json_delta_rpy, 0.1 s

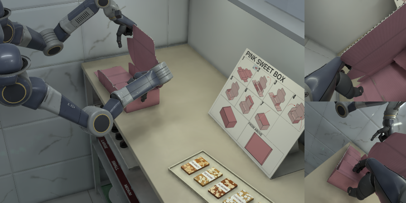R 572 50 70, -1 26 -96, -4 96 26, 51, tips 15 15 124, 24 79 126, 6 83 126, -10 41 63, -22 40 57. L 605 277 187, -8 -1 -100, -99 -8 8, 52, tips 15 -13 124, 24 -79 125, 6 -80 125, -10 -40 66, -21 -39 59. Base. Camera 45 -1352 984, 32 78 -54, 92 -38 0

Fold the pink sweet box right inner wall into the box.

{"right": {"middle": {"middle_x": -0.8, "middle_y": -4.0, "middle_z": 0.2}, "ring": {"ring_x": 0.0, "ring_y": 0.0, "ring_z": 1.0}, "little": {"little_x": -0.1, "little_y": 0.0, "little_z": 0.9}}, "left": {"grip": 0.55}}
